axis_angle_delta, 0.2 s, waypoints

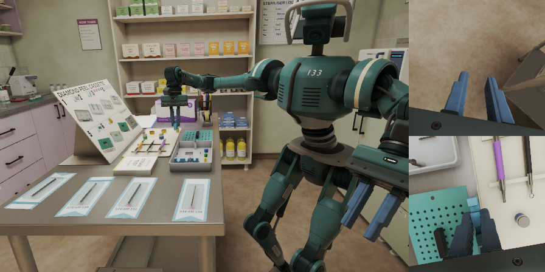R 449 -351 86, 11 18 -98, 85 -52 0, 11. L 516 436 110, 64 -3 -77, -6 -100 -1, 24. Base. Camera 875 575 367, -50 -81 -32, -85 53 -3

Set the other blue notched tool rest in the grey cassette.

right position: 0.2 2.8 0.2; rotation: 0.00 0.00 1.00 15.0; gripper: 0.0
left position: 0.0 0.0 0.0
base: 0.0 0.0 0.0
